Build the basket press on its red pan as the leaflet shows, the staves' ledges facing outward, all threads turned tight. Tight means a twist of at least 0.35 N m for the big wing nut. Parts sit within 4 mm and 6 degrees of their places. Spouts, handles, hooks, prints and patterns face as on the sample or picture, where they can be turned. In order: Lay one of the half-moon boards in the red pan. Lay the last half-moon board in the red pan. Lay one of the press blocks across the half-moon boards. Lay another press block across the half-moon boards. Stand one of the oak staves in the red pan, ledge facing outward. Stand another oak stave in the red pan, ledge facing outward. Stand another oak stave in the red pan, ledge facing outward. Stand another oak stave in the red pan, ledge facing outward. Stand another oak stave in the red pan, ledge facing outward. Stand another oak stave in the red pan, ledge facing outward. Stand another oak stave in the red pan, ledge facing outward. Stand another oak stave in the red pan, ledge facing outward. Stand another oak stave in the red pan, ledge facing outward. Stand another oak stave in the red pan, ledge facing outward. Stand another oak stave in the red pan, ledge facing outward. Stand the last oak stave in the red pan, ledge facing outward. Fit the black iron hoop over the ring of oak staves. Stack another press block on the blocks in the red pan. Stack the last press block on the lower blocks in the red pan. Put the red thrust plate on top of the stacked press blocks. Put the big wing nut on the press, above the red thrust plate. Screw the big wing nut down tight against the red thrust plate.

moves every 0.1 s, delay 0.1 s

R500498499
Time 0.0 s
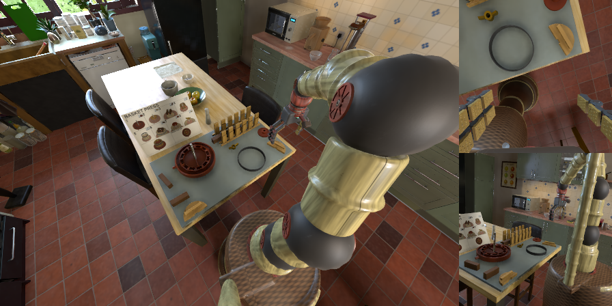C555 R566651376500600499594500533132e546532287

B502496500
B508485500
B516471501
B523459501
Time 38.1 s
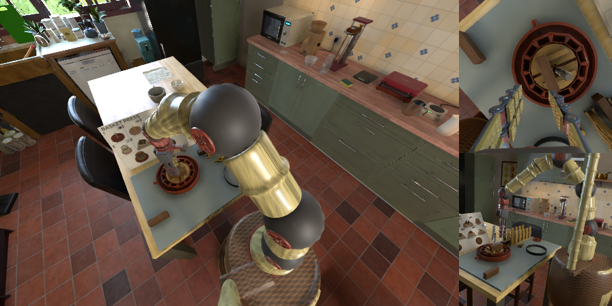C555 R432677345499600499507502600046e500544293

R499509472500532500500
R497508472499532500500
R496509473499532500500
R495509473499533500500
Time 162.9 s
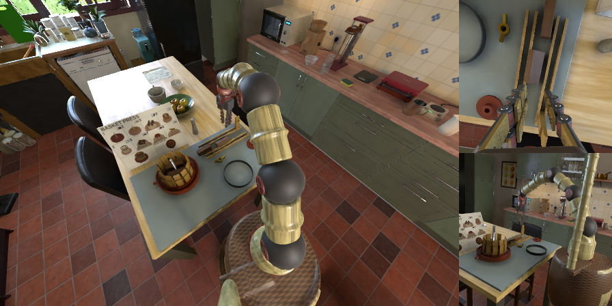C555 R496680436500600498427502569030e521570344

R534503545502512500500
R531503541501510500500
R526504534501508500500
R517506522501506499500
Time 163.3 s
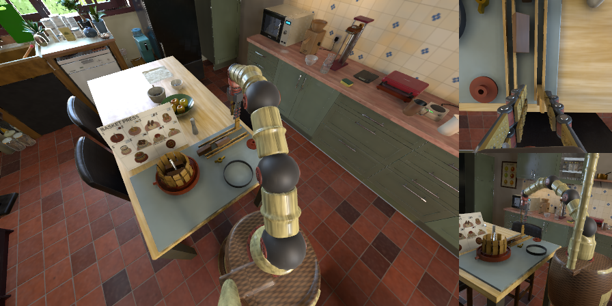C556 R509682454500600498439501579030e526584356

R508507510
R501504502501501500500
hold
hold
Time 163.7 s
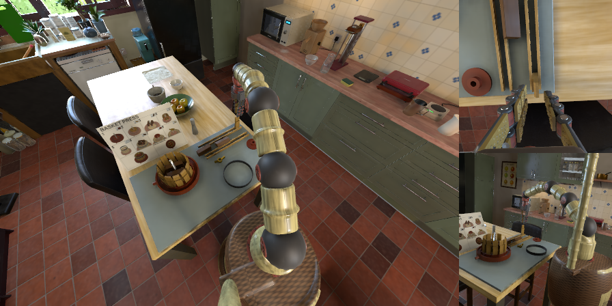C556 R513685459500600499443501582030e527588358

hold
hold
hold
hold
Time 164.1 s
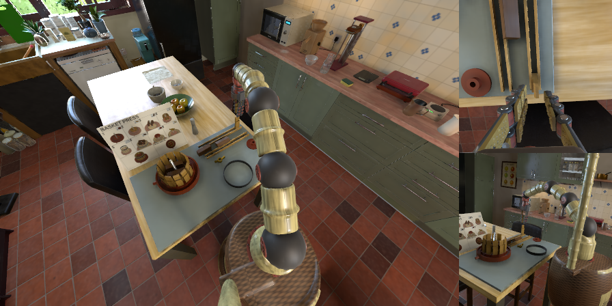C556 R513685459500600499443501582030e527588358

R499498497
hold
R499499498
hold
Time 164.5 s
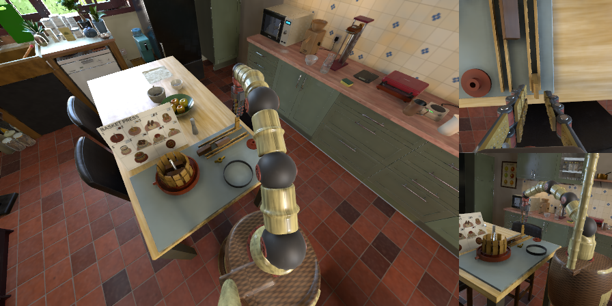C556 R512685459500600499443501582030e527587358

hold
R500504499500500499500
R500510499500499499500
R500519498
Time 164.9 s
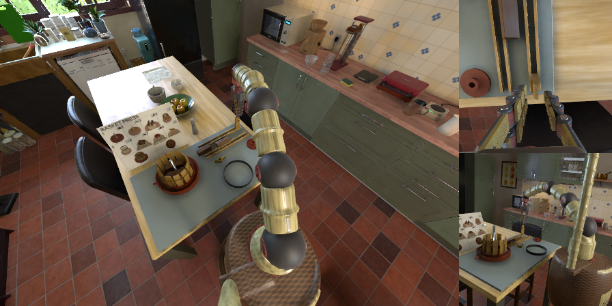C556 R512688459501600499442502582030e527589359

R500523499500499500485
R500521498
R500514498
hold
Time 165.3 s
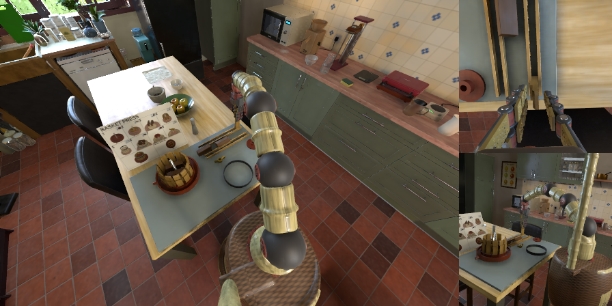C556 R512697459501600498441502581023e526593360

R500500498
hold
R500498498500500500485
hold
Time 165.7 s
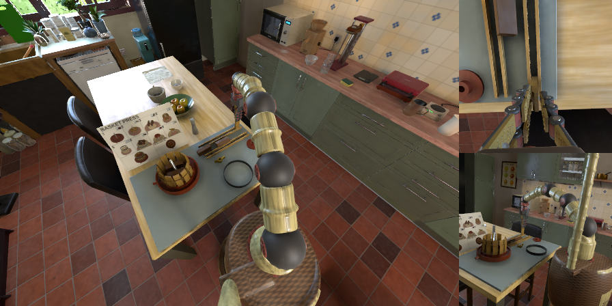C556 R512697459501600498441502581012e526593360

hold
hold
hold
hold
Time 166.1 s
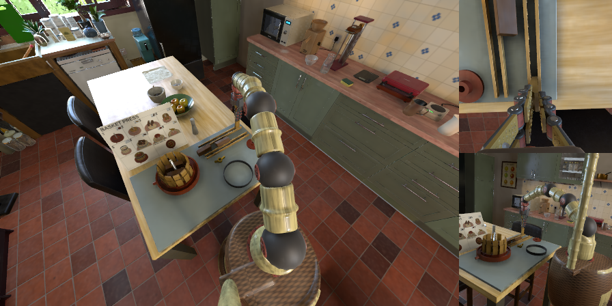C556 R512697459501600498441502581009e526593360

hold
hold
hold
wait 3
R501490498
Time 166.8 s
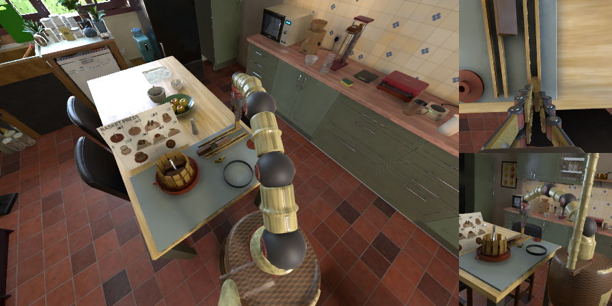C556 R512697459501600498441502581009e526593360

R500483497
R496479493501498500500
R489481485500494500500
R480484474500489500500
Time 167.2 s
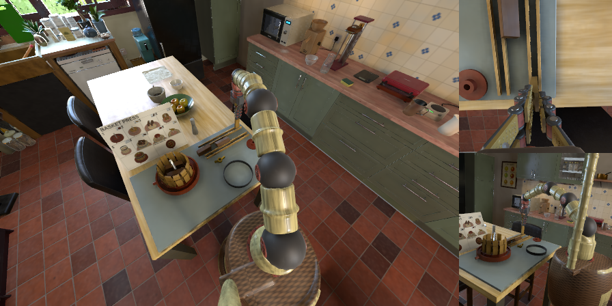C556 R511691456501600499439501579009e526587357

R472486464499485500500
R467489458500483500500
R465489456500482500500
R466491456499482500500
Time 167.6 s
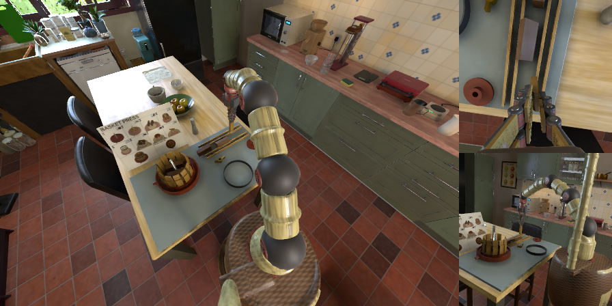C556 R498686441501600500422501562009e520573346

R467491457499481500500
R467492457499481500500
R467492456499481500500
R467492456499482500500
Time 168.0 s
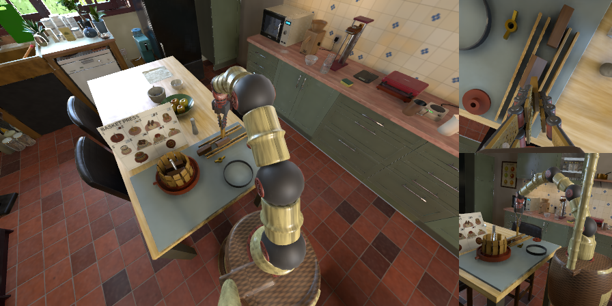C555 R484683423502600500408502539009e515564335

R467492456499482500500
R467492456499482500500
R467492456499481501500
R467492456499481501500
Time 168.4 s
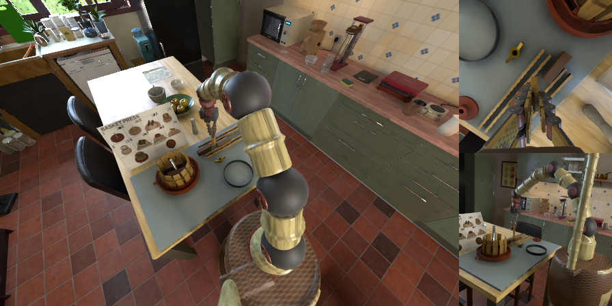C555 R470681405502600500401502513009e510556324

R467492457499482501500
R467493457499482500500
R468495456499481500500
R468495456500481501500
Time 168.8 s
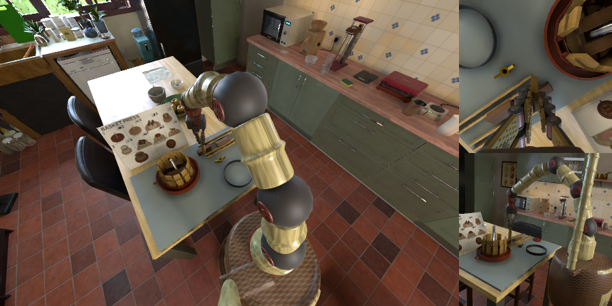C555 R456679388502600500401502486009e505552314

R468496457499482501500
R472498462499484501500
R477501469499487500500
R485504479499491501500
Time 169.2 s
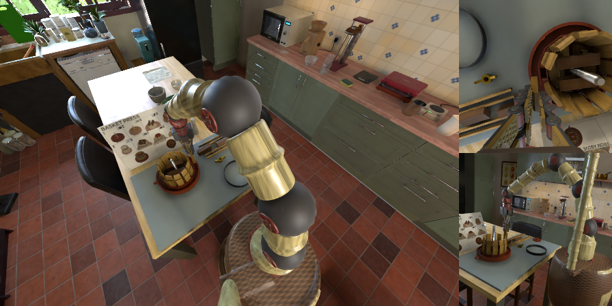C555 R444678372502600500407502464009e501549307

R491506487500495501500
R498504494500498501500
R501500498500499500500
hold
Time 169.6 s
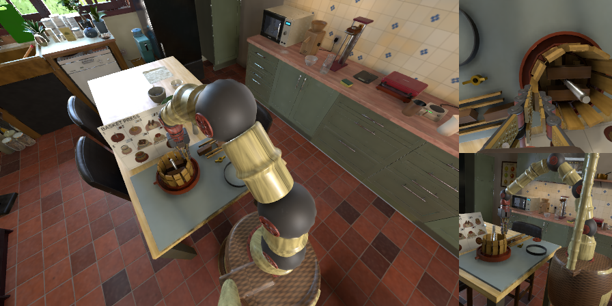C555 R442681369501600500409501459009e500550306

R501498499
hold
R501498499
R502498500
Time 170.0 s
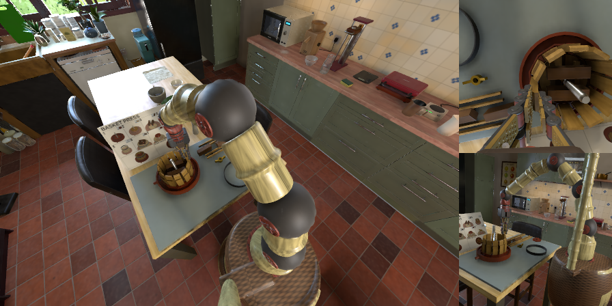C555 R441681369502600500409502459009e500550306

hold
R503498500
R502498500
hold
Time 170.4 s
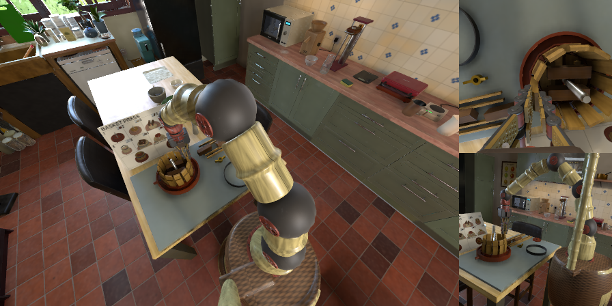C555 R442681369502600500409501459009e500550306

hold
R501502499
R502506499500501501500
R502509499
R502508499
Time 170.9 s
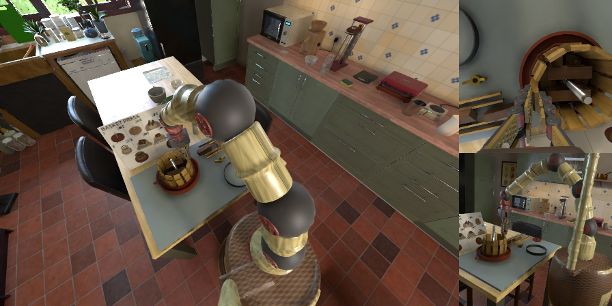C555 R442683369501600500409501460009e499551307

R501508499
R501509499
R501509499
R501507499
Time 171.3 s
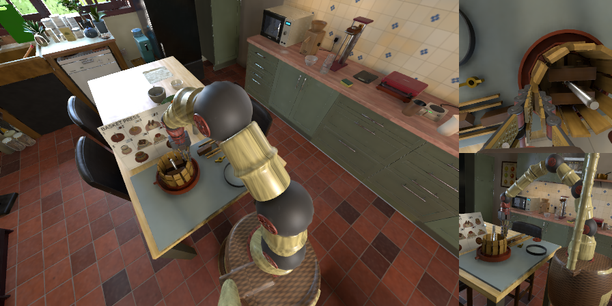C555 R442687369501600500409501460009e498553308

R502503500
hold
hold
R501498499
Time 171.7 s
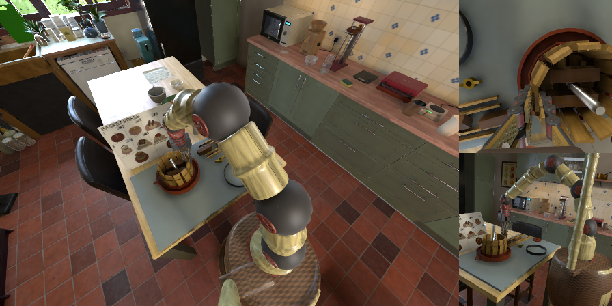C555 R442689369501600499409501460009e498553309

R501498499500500500510
hold
hold
hold
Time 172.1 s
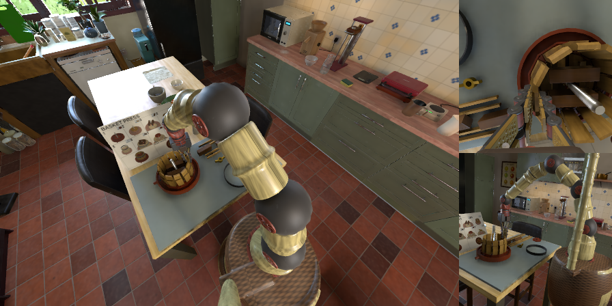C555 R442689369501600499409501460014e498553309

hold
hold
R501497499
R501491499
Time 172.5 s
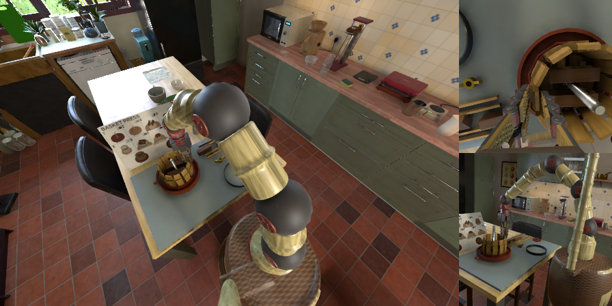C555 R442689369501600499409501460019e498553309

R502484500
R504474499
R508468498500501500509
R518474497500502500500
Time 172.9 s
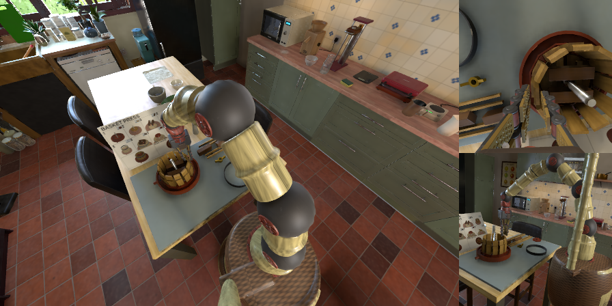C555 R443680369501600500408501460019e501549305

R531488495500504500500
R542504493500506500500
R547514492500507500500
R548523492500507500500
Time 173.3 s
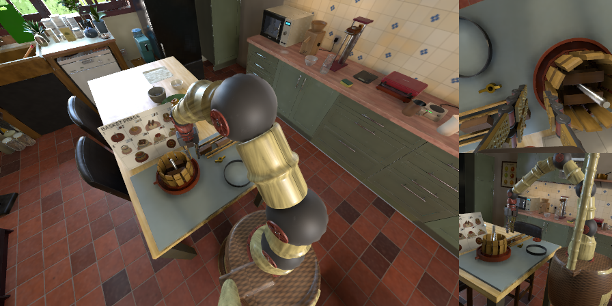C555 R458680367500600500406500467028e509545302

R547526492500507500500
R546528492500507499500
R545528492500507499500
R544530492500506500500
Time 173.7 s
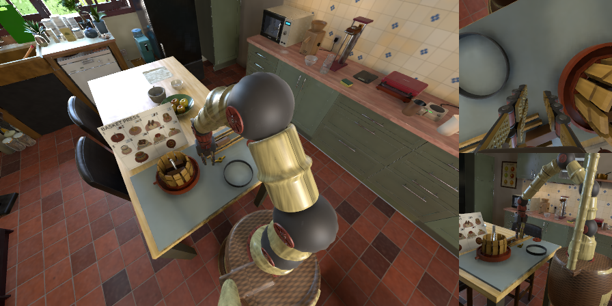C555 R476692364500600499403500477028e515546304

R542530492500506500500
R536528494500505499500
R527525495500504499500
R515520497
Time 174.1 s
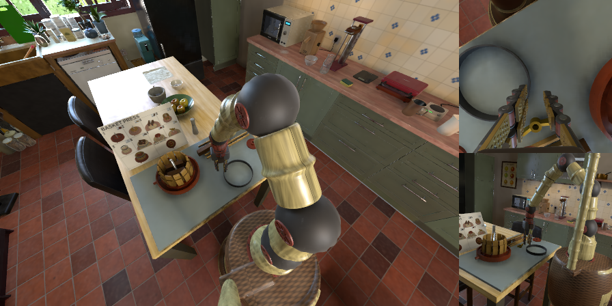C555 R490705362500600499401500484028e517549309

R507514498
R502506499
hold
hold
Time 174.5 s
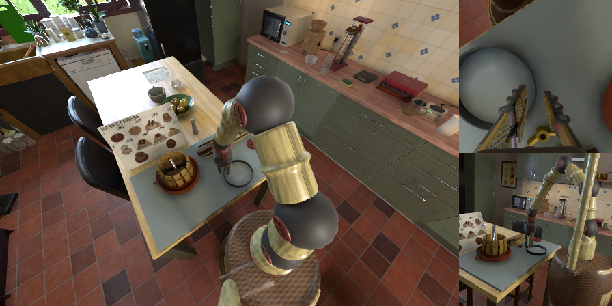C555 R492709361501600499401500484028e517551311

R502499499
R502500499
R502505499
R501510499
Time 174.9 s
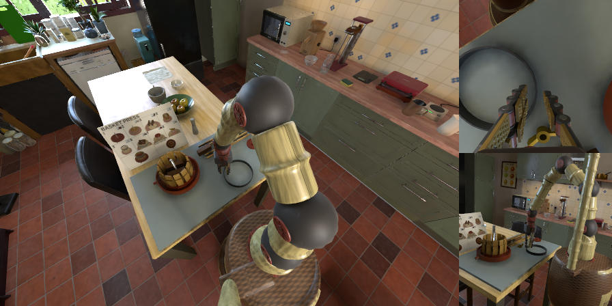C555 R492710361501600499401500484028e517552311

R501518499501501500500
R501521500501501501485
R502519499
R502512499
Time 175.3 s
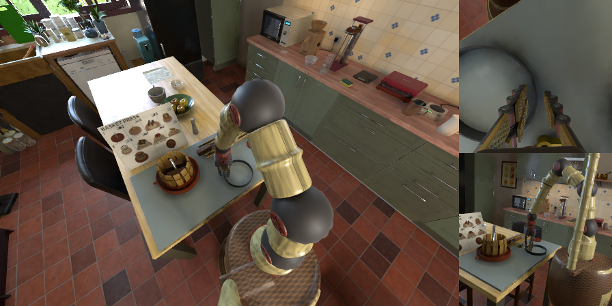C555 R492718361500600499401500485028e514556316

R502505499
hold
R501498499
R501498499500500500488
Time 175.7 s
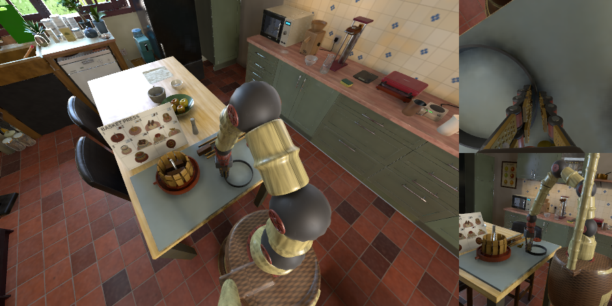C555 R492720361500600500401500485013e514557317

hold
hold
hold
hold
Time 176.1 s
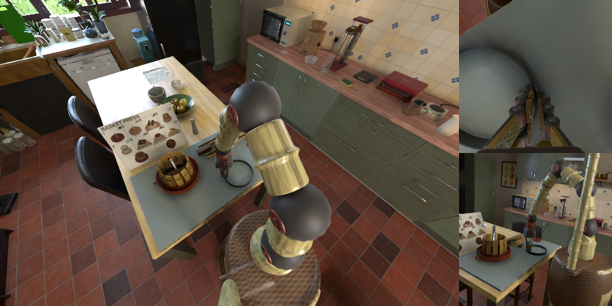C555 R492720361500600499401500485005e514557317

hold
hold
hold
R501491500
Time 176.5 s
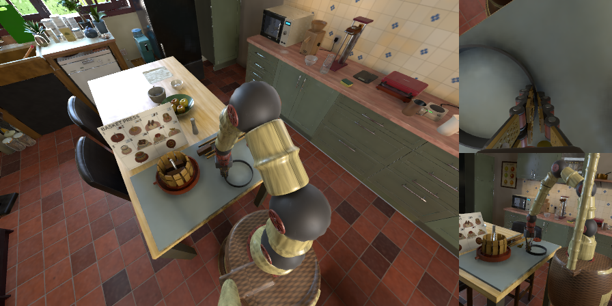C555 R492720361500600499401500485005e514557317

R500482500500500500500
R497468500
R492457499
R482449499500500500500
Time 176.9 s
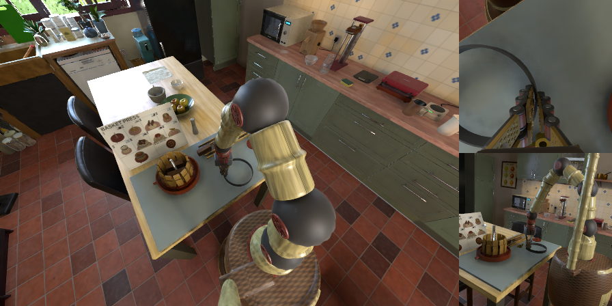C555 R490709360499600499401499485005e517551310

R473450498
R466455499500499501500
R461460499500499501500
R457464499500499502500
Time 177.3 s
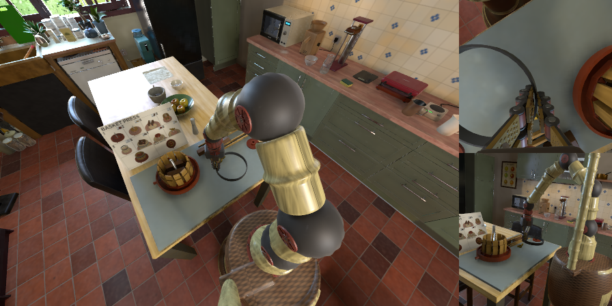C555 R477692360497600499401497485005e517544301

R455467499500499502500
R453470498500499502500
R452472498500500502500
R451474498500500502500
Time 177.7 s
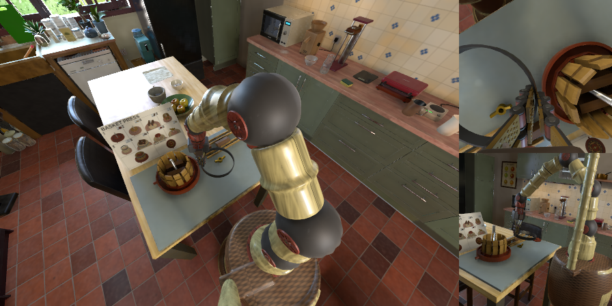C555 R458680360493600499401493485005e513543297

R450476498500499502500
R449477498500499502500
R449478498500500503500
R449480498500500503500
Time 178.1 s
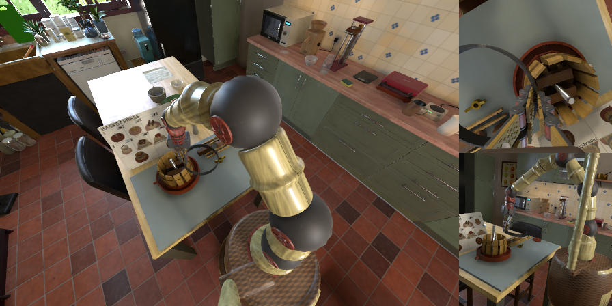C555 R436672359490599498402489485005e506544298

R449482497500499503500
R448484497500499503500
R450488497500500502500
R456496498500500502500
